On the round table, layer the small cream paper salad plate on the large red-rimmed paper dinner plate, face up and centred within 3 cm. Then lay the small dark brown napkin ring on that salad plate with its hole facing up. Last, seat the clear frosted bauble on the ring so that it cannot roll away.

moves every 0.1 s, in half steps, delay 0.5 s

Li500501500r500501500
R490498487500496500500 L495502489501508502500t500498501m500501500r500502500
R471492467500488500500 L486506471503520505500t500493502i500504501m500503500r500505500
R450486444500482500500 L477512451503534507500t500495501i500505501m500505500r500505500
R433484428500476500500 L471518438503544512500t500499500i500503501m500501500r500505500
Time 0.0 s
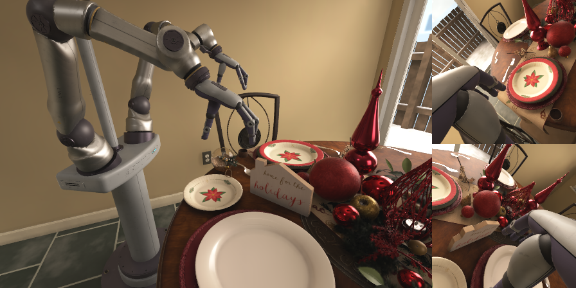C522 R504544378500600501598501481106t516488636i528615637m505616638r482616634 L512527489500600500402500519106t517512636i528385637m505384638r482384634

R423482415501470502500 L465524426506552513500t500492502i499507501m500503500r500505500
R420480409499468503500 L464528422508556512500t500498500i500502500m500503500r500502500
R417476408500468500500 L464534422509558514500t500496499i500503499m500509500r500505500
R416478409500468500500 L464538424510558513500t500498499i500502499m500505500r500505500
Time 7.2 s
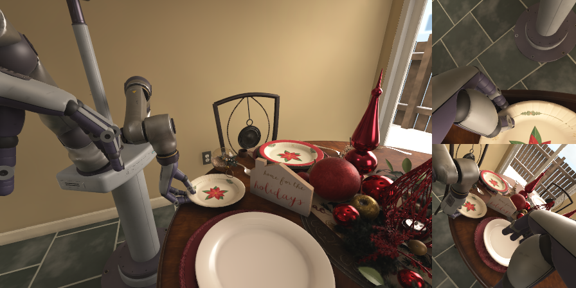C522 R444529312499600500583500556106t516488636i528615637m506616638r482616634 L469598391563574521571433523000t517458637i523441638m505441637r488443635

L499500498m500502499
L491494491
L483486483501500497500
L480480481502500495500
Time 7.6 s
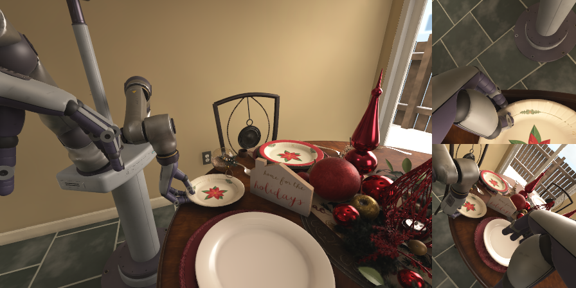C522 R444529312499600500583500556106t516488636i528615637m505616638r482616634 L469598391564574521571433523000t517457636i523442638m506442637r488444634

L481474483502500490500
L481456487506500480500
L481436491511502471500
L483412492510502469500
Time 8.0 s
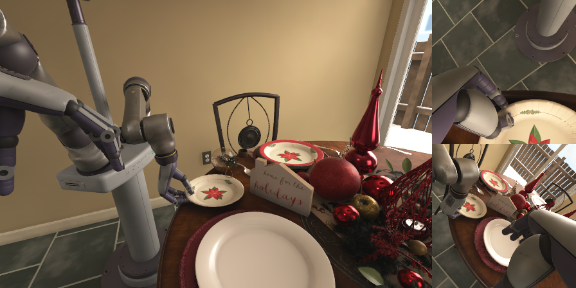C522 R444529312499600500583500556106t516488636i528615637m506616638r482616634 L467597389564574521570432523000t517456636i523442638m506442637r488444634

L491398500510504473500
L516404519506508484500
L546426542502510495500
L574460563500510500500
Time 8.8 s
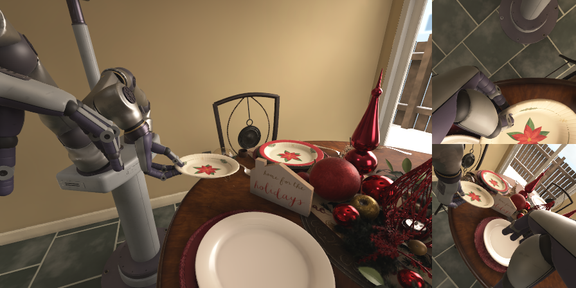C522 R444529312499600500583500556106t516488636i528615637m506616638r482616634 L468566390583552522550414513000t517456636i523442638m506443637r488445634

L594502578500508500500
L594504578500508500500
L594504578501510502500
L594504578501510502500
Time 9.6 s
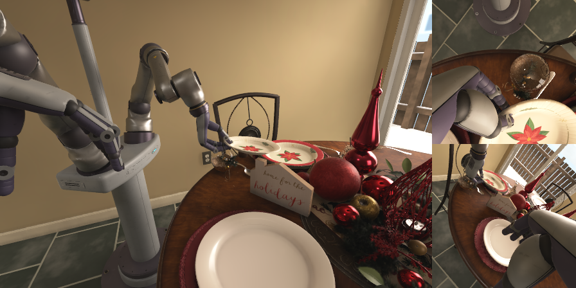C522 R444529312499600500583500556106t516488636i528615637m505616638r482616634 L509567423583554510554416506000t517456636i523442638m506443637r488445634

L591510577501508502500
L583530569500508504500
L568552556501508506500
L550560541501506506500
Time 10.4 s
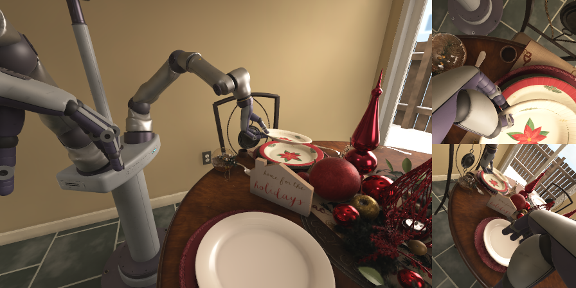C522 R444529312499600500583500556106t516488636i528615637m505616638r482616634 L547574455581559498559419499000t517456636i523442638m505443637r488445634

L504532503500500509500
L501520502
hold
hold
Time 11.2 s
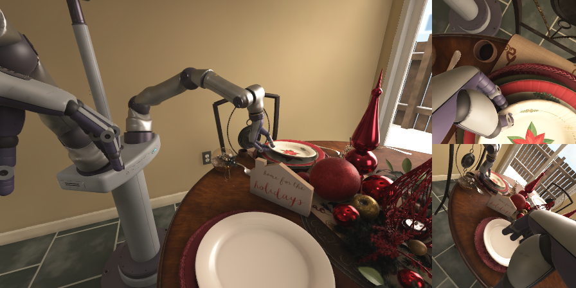C522 R444529312499600500583500556106t516488636i528615637m505616638r482616634 L553590459574567496567426497000t517456636i523442638m505442637r488445634

L498494501t500501500i500498500m500498500r500498500
L487498501500500504500t500502500i500498500m500497500r500497500
L478500499501500506500t500503500i500497500m500497500r500497500
L473500499502500508500t500506500i501494500m500493500r499490500
L471500500500500509500t500502500i500497500m500497500r499494500
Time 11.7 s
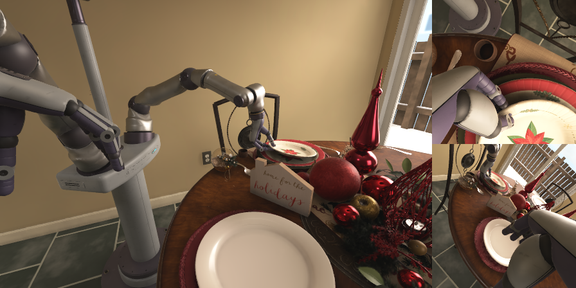C522 R444529312499600500583500556106t516488636i528615637m506616638r482616634 L553589459574567496567426497000t517457637i523441638m506442637r488444634

L472498502500500509500t500504500i500495500m500495500r499492500
L472490502500500509500i500498500r500497500
L472472502501500511500t500505500i500495500m500494500r500495500
L474458501501500513500t500502500i500498500m500497500r500498500
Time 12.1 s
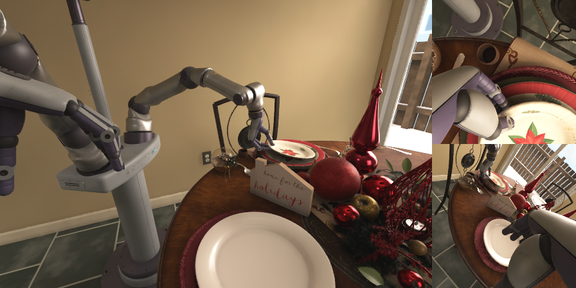C522 R444529312499600500583500556106t516488636i528615637m506616638r482616634 L550588459572569496569428496005t517460637i523438638m505439637r487441634

L478456501501500511500t500504500i500496500m500496500r500496500
L483466501500500509500t500503500
L489482501
Li500499500
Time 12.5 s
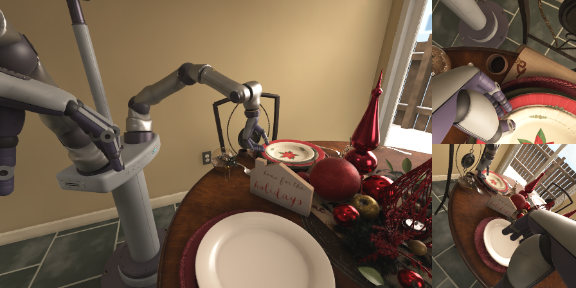C522 R444529312499600500583500556106t516488636i528615637m505616638r482616634 L543587459567574496574433496015t516464637i524433638m505433637r487432634

hold
hold
L495500503501486502500t500503500i500497500m500497500r500497500
L487500506500474504500
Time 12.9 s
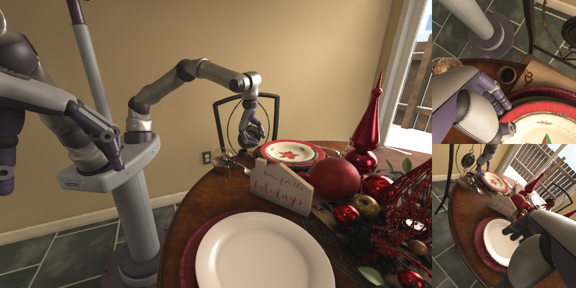C522 R444529312499600500583500556106t516488636i528615637m506616638r482616634 L539579460562579496579438496023t516468637i524429638m505428637r486428634

L480500509499462507500t500507500i501493500m500493500r499493500
L477502513499452507500t500503500i500498500m500498500r500498500
L479502512497448512500t500507500i501494500m500494500r499494500
L482502513494446516500t500502500i500498500m500498500r500498500
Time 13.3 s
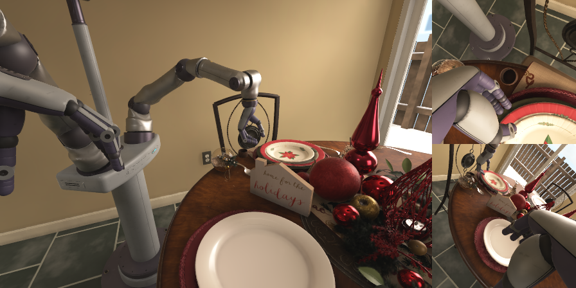C522 R444529312499600500583500556106t516488636i528615637m506616638r482616634 L538578460561579499579439499025t516469637i524428638m506427637r486427634

L485504511491446518500t500507500i501493500m500493500r499493500
L487504510487448519500t501502500i500498500m500498500r500498499
L492506511483448521500t501507500i501493500m500493500r499493499
L493506510482450522500t500502500i500498500m500498500r500498500
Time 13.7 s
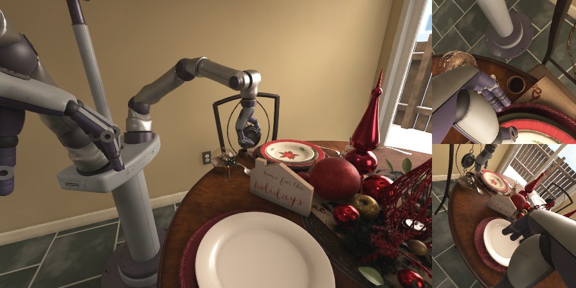C522 R444529312499600500583500556106t516488636i528615637m505616638r482616634 L533579463553583518579444527036t516475637i525422638m505422637r486422634

L495506509477452522500t500507500i501493500m500493500r499493500
L497504508474454519500t500502500i500498500m500498500r500499500
L500504509470454516500t500506500i501494500m500494500r499494500
L500504509469456514500r500496500
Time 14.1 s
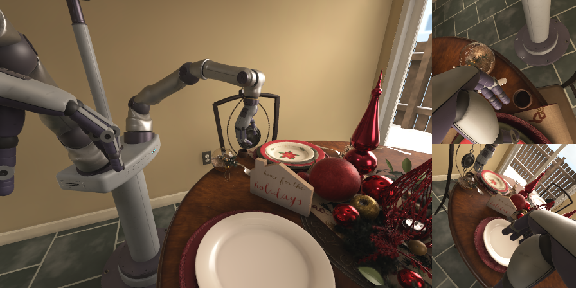C522 R444529312499600500583500556106t516488636i528615637m506616638r482616634 L529580466531591527567459562047t517480637i525417638m505416638r485416634

L500502509470464512500t500504500
L501502506473470508500i500499500
L502502504478476506500
L500502504485484505500
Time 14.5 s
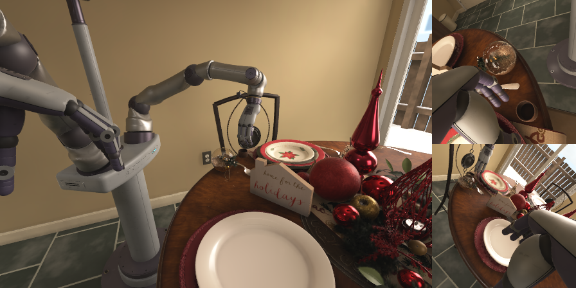C522 R444529312499600500583500556106t516488636i528615637m506616638r482616634 L528581467508598515544483588058t516485637i526411638m506411638r485411634

L499502503492492502500
hold
hold
hold
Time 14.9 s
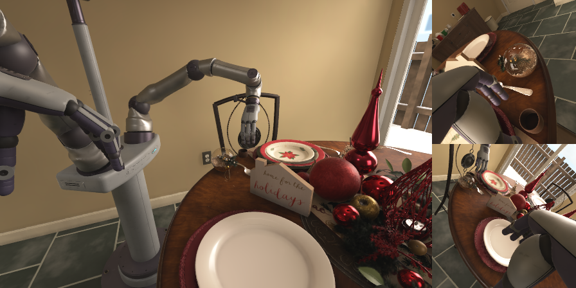C522 R444529312499600500583500556106t516488636i528615637m505616638r482616634 L528582468499600497522503597065t516489637i526408638m506408638r484407634

L489516501
L479534503
L478544504
L482548504
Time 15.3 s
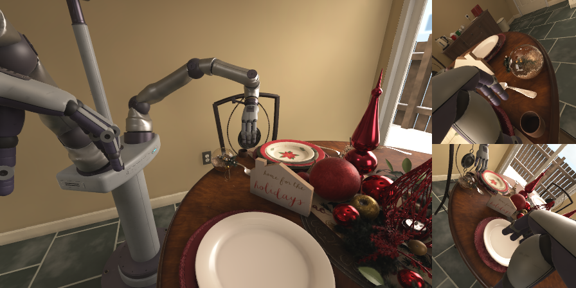C522 R444529312499600500583500556106t516488636i528615637m505616638r482616634 L527582468499600493518507598065t516489637i526408638m506408638r484407634

L488546503
L496540500t500498500i500502500m500502500r500502500
L499532498t500496500m500501500
L500526500t500498500m500502500
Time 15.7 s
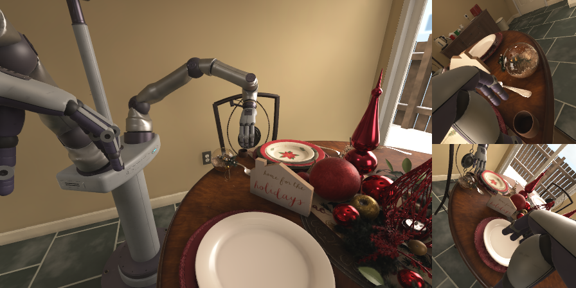C522 R444529312499600500583500556106t516488636i528615637m506616638r482616634 L524588468499600493519507598065t516489637i526408638m506408638r484407634

Lt500497500i500502500m500501500
L500504500t500501500i500501500
L500500500
Lt500495500i500505500m500505500r501506500
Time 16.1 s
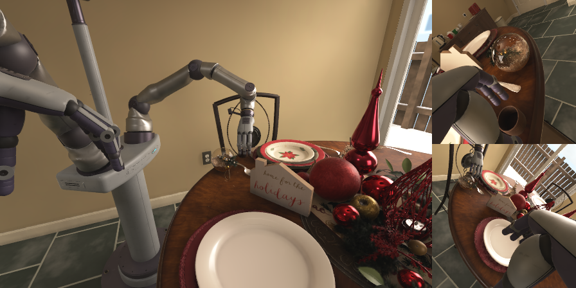C522 R444529312499600500583500556106t516488636i528615637m505616638r482616634 L523597468499600493519507598062t517488637i526409638m505409638r485409634

Lt500489500i499511500m500511500r501511500
Lt500488500i499512500m500512500r501512500
Lt500499500i500501500m500501500r500505500
Lt500495499i500502499m500500499r500504500
Lt501491498i500504499m500501499
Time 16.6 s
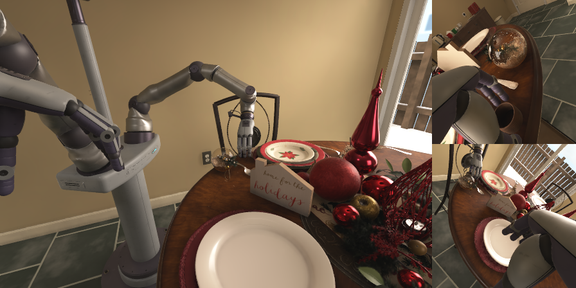C522 R444529312499600500583500556106t516488636i528615637m506616638r482616634 L523599468499600493519507598060t517487637i526411638m505410638r485409634

Lt501489498i499507499m500504499
Lt501492499m500503500r500502500
Lm500503500
Lt500491499i499507499m500503500r500502500
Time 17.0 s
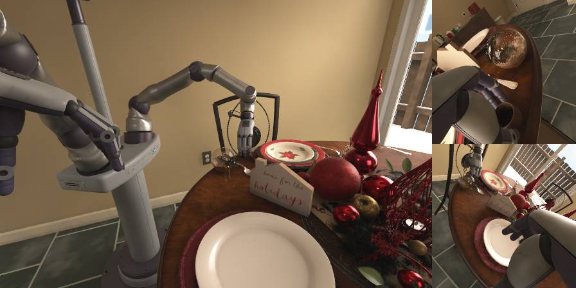C522 R444529312499600500583500556106t516488636i528615637m506616638r482616634 L523599468499600493519507598044t516479637i525419638m505418638r486421634

Lm500504500
L502488499500498500500m500504499
L504466500500492500500
L512444497500482500500
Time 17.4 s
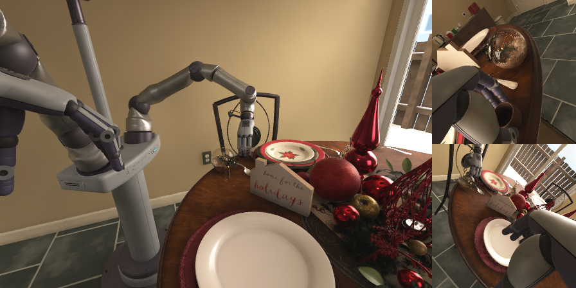C522 R444529312499600500583500556106t516488636i528615637m505616638r482616634 L523599468499600493519507598040t517476636i525420638m505419637r486424634

L522430494500466500500
L542426491500454500500
L563432488500448500500
L580450482500446500500
